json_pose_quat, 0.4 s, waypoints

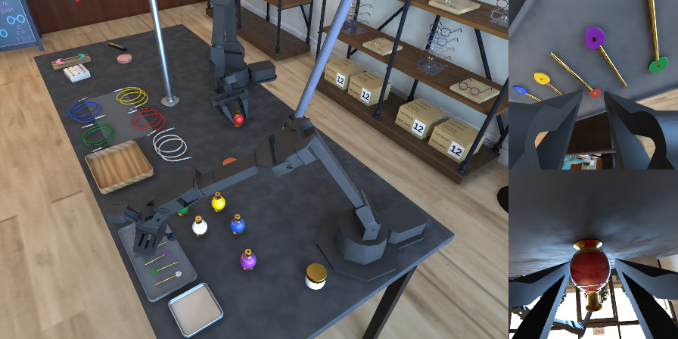R 153 -160 809, -12 84 -53, -99 -11 6, 52. L 588 276 800, 35 -20 -91, 47 88 -1, 26. Camera 544 894 1590, -29 -68 -68, -92 39 0
{"right": {"position": [0.153, -0.160, 0.809], "rotation": [0.304, -0.642, 0.595, 0.376], "gripper": 0.052}, "left": {"position": [0.588, 0.276, 0.800], "rotation": [0.200, 0.239, 0.949, -0.053], "gripper": 0.026}}

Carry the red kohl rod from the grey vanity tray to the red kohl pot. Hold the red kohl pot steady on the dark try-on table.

{"right": {"position": [0.154, -0.159, 0.810], "rotation": [0.303, -0.643, 0.594, 0.376], "gripper": 0.043}, "left": {"position": [0.590, 0.277, 0.799], "rotation": [0.202, 0.238, 0.949, -0.053], "gripper": 0.018}}
